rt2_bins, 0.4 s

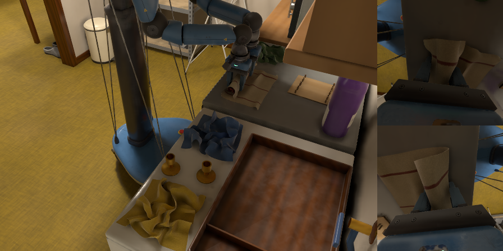R 449 -61 866, -1 0 -100, -100 1 1, 43. L 450 63 866, 0 0 -100, 100 -1 0, 42. Base. Camera 757 -1108 1610, -33 66 -67, 89 45 0

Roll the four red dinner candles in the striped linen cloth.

0 128 128 129 128 128 128 144 129 128 129 128 128 128 148 128 128 128
